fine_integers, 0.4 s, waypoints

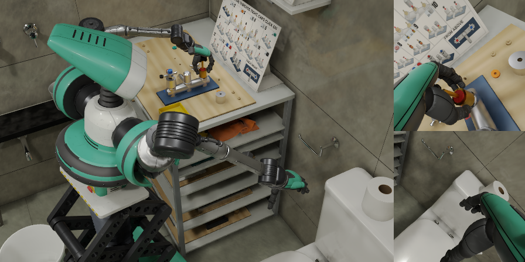R 361 -468 933, 0 0 -100, 100 0 0, 96, tips 15 -12 123, 21 106 124, 4 106 125, -13 107 122, -28 104 102. L 619 236 931, -1 1 -100, -97 26 1, 32, tips 15 -23 125, 23 -70 126, 6 -70 125, -10 -40 64, -21 -39 59. Base. Camera -406 -1041 2045, 45 59 -67, 77 -63 -4
36118,-46818,93293,-22220,-22201,-12,9600,1494,-1204,12306,2111,10565,12424,395,10633,12532,-1254,10669,12163,-2815,10436,10223,61880,23574,93135,-19074,24938,233,3199,1466,-2314,12453,2337,-6986,12576,631,-7040,12527,-1033,-4027,6428,-2129,-3910,5856,0,0,0

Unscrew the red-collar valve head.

36142,-46839,93273,-22223,-22202,-3,9600,1492,-1200,12307,2112,10562,12425,393,10631,12533,-1256,10666,12164,-2816,10434,10224,62036,23558,93210,-9230,30011,171,3157,1453,-2341,12452,2380,-6916,12570,630,-7053,12523,-1034,-4042,6555,-2082,-3933,5912,0,-13,2
